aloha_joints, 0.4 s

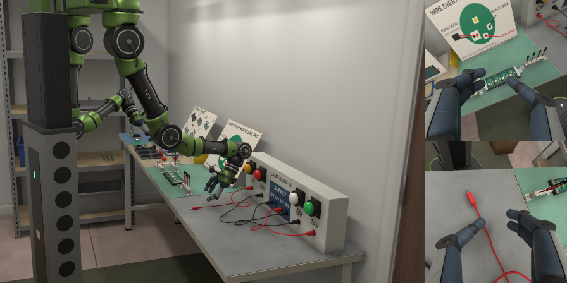R joints 12 19 62 -8 -112 -86, 468 -242 58, -25 60 -76, 52 74 42, 36, tips 0 -27 145, 12 26 147, -12 26 147. L joints 17 -13 127 49 -111 27, 460 179 250, 69 -32 -65, -63 -70 -32, 35, tips 0 27 146, 12 -26 146, -12 -26 146. Torso joints 726. Base. Camera -643 -1603 692, 62 75 -22, 78 -63 3
[0.290, -0.229, 2.215, 0.859, -1.936, 0.466, 0.28, 0.000, 0.027, 0.146, 0.012, -0.026, 0.146, -0.012, -0.026, 0.146, 0.211, 0.332, 1.088, -0.138, -1.961, -1.510, 0.28, 0.000, -0.027, 0.145, 0.012, 0.026, 0.147, -0.012, 0.026, 0.147, 0.726, 0.000, 0.000, 0.000]

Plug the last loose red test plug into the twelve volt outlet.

[0.290, -0.230, 2.215, 0.859, -1.936, 0.465, 0.28, 0.000, 0.027, 0.145, 0.012, -0.026, 0.146, -0.012, -0.026, 0.146, 0.050, 0.401, 0.918, -0.424, -1.917, -1.919, 0.28, 0.000, -0.027, 0.145, 0.012, 0.026, 0.147, -0.012, 0.027, 0.147, 0.726, 0.000, 0.000, 0.000]
